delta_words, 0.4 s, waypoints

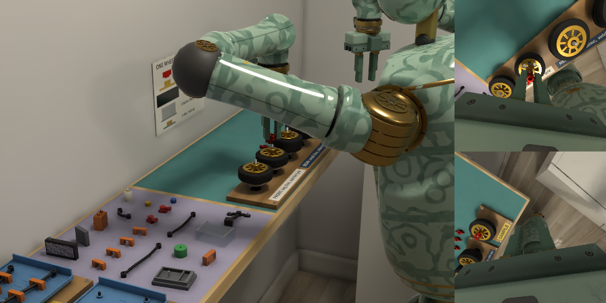R 360 428 1646, 0 100 0, 94 0 35, 29. L 89 456 1288, 0 100 0, 97 0 23, 14. Camera 558, -1 36 93, 100 1 0

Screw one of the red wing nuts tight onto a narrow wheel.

R right 0 L down 15 near 1 close 6
